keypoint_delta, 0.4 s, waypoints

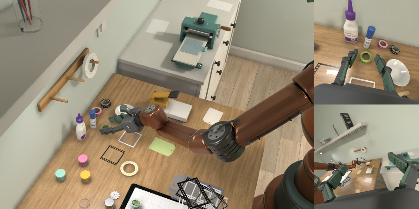R 701 777 1401, -99 7 -8, -7 13 99, 138. L -135 1220 1091, -72 61 33, 42 0 91, 64. Camera 1260, 4 70 71, 100 -6 0

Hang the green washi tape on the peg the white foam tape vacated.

R500500500 L493514504501501501500501501
